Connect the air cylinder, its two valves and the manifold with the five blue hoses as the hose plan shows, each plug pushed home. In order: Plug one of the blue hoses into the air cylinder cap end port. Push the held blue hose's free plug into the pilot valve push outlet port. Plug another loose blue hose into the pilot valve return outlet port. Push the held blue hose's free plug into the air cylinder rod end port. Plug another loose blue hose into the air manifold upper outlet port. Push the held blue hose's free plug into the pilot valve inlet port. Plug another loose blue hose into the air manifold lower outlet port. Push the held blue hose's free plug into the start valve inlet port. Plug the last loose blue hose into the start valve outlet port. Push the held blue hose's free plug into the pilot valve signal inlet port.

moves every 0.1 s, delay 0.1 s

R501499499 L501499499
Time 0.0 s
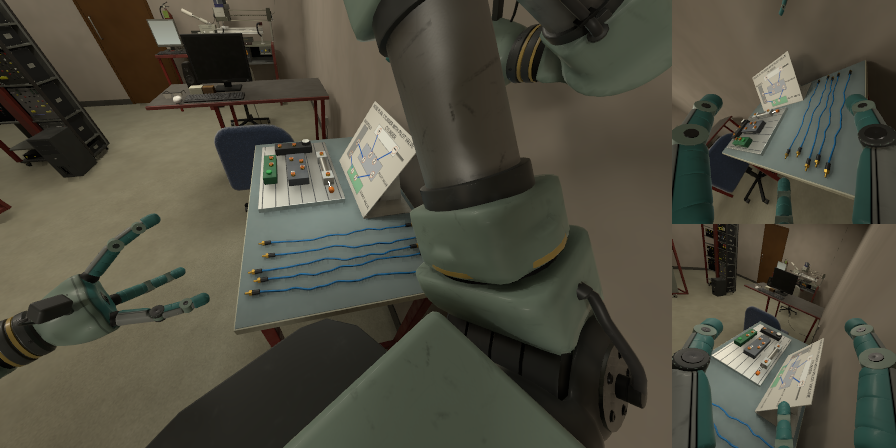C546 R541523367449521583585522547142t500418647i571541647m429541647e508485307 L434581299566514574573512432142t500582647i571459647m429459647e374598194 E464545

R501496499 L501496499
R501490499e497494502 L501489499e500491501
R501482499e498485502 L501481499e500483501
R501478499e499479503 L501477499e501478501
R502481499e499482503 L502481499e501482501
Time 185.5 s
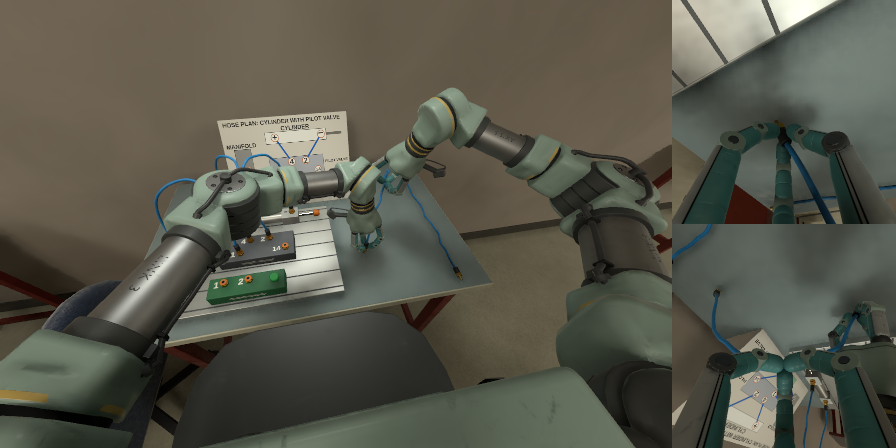C549 R534602372473591531429503429004t500491633i509503633m491506634e606562313 L522639347514599496473508596012t500512647i513493647m487492647e457565310 E490548

Lt500488494i484509491m512508492
Li486508492
hold
hold
Rt500502499i497500499m504497498
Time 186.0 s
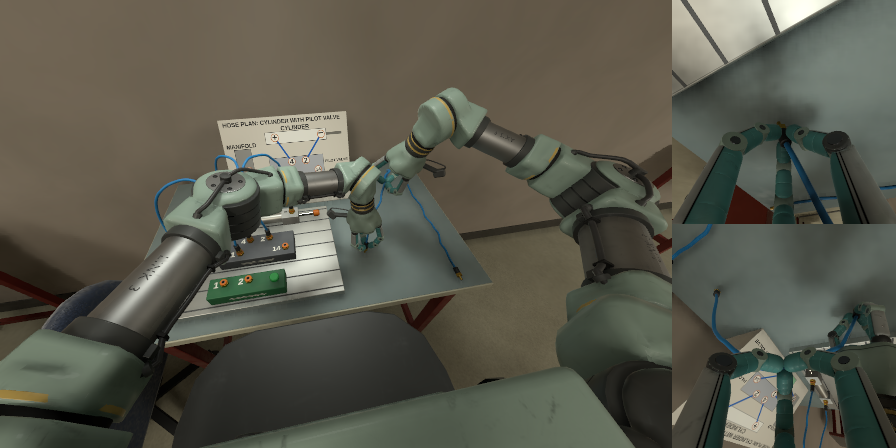C549 R534602372473591531429503429004t500491634i509503633m491506634e606562313 L522639347514599496473508596009t500511646i510494646m488493646e457565310 E490548

Rt500486510i509507508m490505509
Rt500462517i536523518m465519517
Rt500441514i556533514m449529514
Rt500450505i547528506m453527504
Rt500468496i530517496
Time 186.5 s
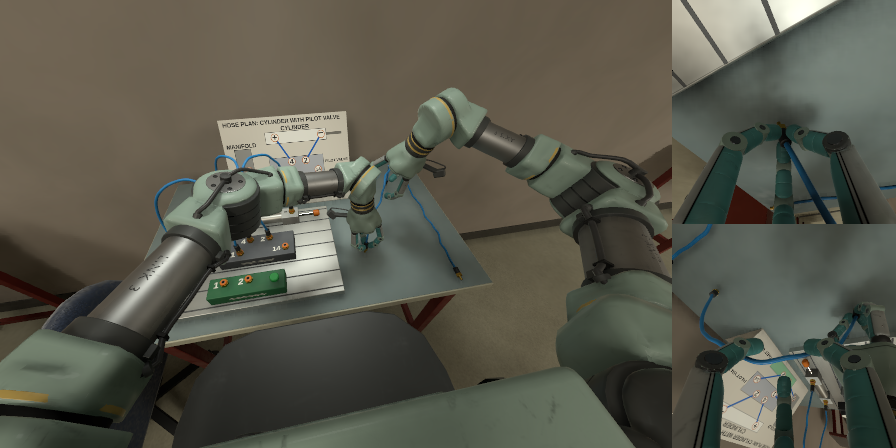C549 R534602372473591531429503429076t500454651i540523651m461523651e606562313 L522639347514599496473508596009t500511646i510494646m488493646e457565310 E490548

Rt500483496i513508496m485509496
Rt500491497m493504497
Rt500495498
Rt500501499i500500499m500500499
R501496499t500515500i492495500m508495500 L499491498
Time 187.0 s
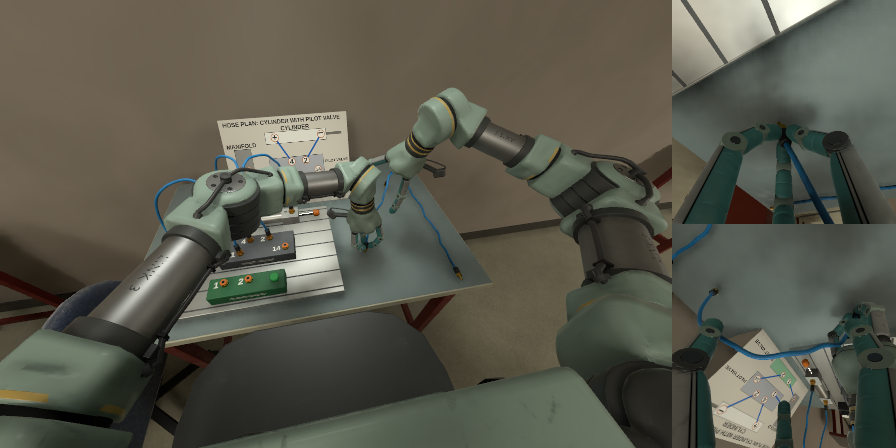C549 R534602372473591531429503429142t500418647i570541647m430541647e606562313 L522639347514599496473508596009t500511646i510494646m488493646e457565310 E490548

R505493499t500514500i490494500m510494500 L499480498
R511492501500496500500t500511500i491494500m509494500 L498463498501502500500
R518493504501491499500t500506499i491495499m509495499 L496451497502505500500
R524496507502486499500t500504500i491495500m509495500 L492444494503510500500
R527499508503482498500t500504500i491495500m510494500 L489445492503515500500
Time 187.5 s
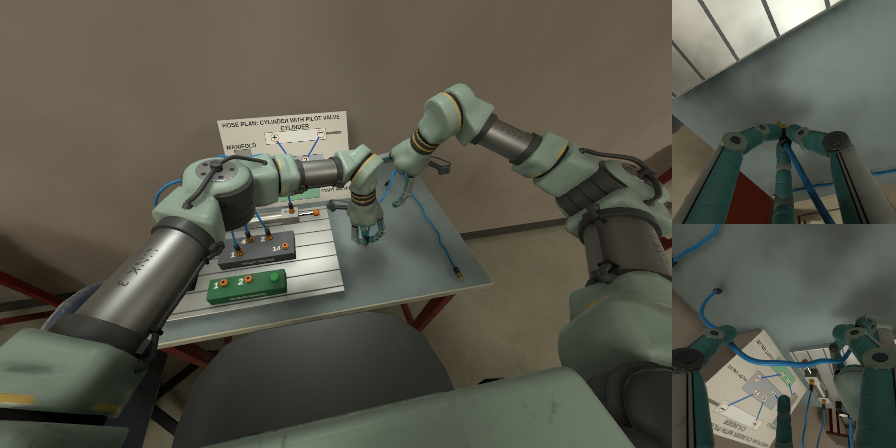C549 R538600373472591530432503427116t500434647i558533647m442533647e608561312 L522629347514599497475507597009t500511646i510494646m488493646e455558310 E490548

R528502509504479498500t500505500i490494500m510494500 L487447490503519500500
R528503510504478498500t500507500i490494500m510494500 L486449490504520500500
R528504510504478498500t500508500i490494500m510494500 L485449489504520500500
R528503510504479499500t500508500i490494500m510494500 L485450489504520500500
R527503509504479499500t500508500i490494500m510494500 L485449489504521500500
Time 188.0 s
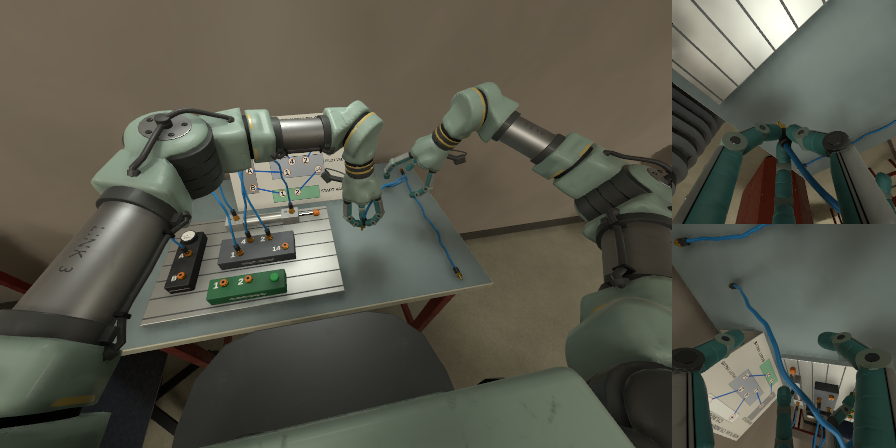C549 R549601378466590525457509410087t500443647i543525647m457524647e613561308 L517607343513599499500501600009t500511646i510494646m488493646e447541310 E490548

R527503509504478498500t500508500i489494500m511494500 L486449489504521500500
R527504509504478498500t500511500i489494500m510494500 L485449489504520500500
R527503509504478498500t500512500i495497500m505497500 L486448489504520499500i487509492
R527503510505478498500t500512500i496498500m504498500 L488452491503516499500
R527503510505478498500t500508500m501500500 L491458493503512500500
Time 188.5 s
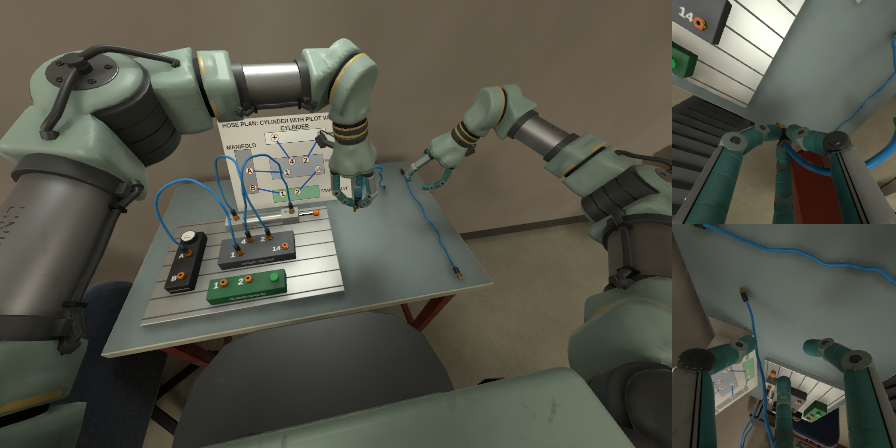C549 R561604382460590518488514402055t500459647i528516647m472516647e614560307 L511585339513599501530495595009t500511646i510494646m488493646e440526306 E490548

R522506508504478498500t500502499i493496498m507496498 L495465496
R513509506504478498500t500504500i499499500m501499500 L497470498501503500500
R501512504504478498500t500503499i497498499m503498499 L499473498
R490516502504479498500t500500501i502501501m498501501 L499474498
R483518500504479498500t500502500i502501500 L499479498
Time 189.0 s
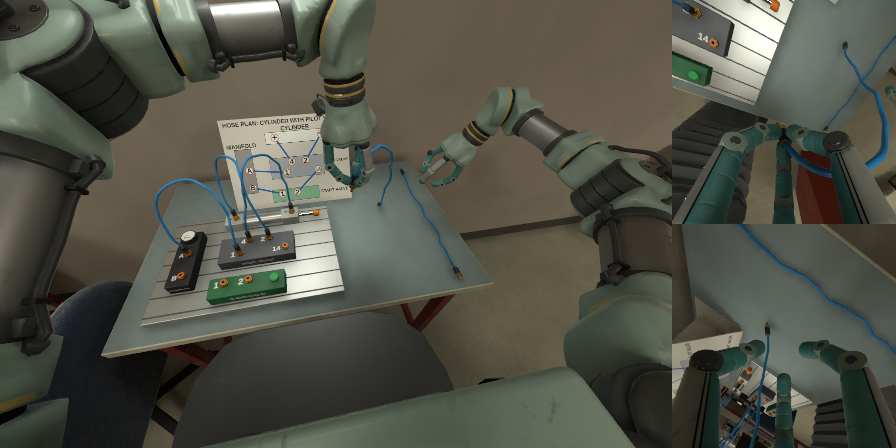C549 R569607386458590510520520404043t500468646i524514646m476514646e610559311 L509570338514599502541493591009t500511646i510494646m488493646e439517302 E490548

R481519498504479498500 L499486499
R483517498504481498500t500502500 L499496498
R485514499504484499500 L499502498
R490509499502489499500 L499505498
hold
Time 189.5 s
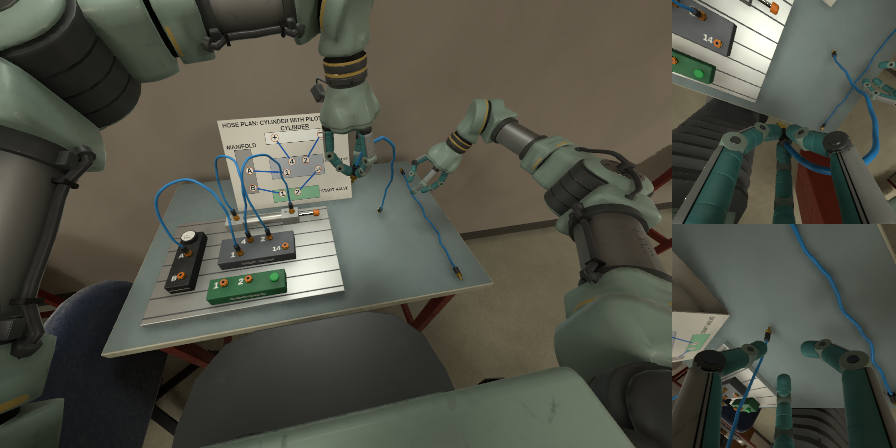C549 R563615386458591503547525415044t500470647i526515646m474515647e603562315 L509566338514599502541493591009t500511646i510494646m488493646e440514301 E490548

hold
hold
hold
hold
hold
